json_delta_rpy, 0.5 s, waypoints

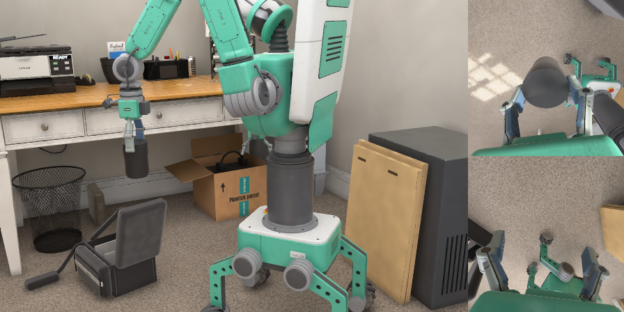R 312 -419 499, 0 0 -100, -99 -16 0, 116. L 310 422 750, 0 0 -100, 30 -95 0, 69. Base. Camera -526 1439 1070, 44 -86 -27, -89 -45 -3

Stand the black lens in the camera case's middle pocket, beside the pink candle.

{"right": {"position": {"x": 0.3, "y": -0.7, "z": -0.1}, "rotation": {"roll": 0.2, "pitch": 0.0, "yaw": 0.0}}, "left": {"position": {"x": 0.0, "y": -0.6, "z": 1.3}, "rotation": {"roll": 0.2, "pitch": 0.0, "yaw": 0.0}, "grip": 0.52}, "base": {"forward": 76.1, "left": -40.7, "turn_left": -14.5}}
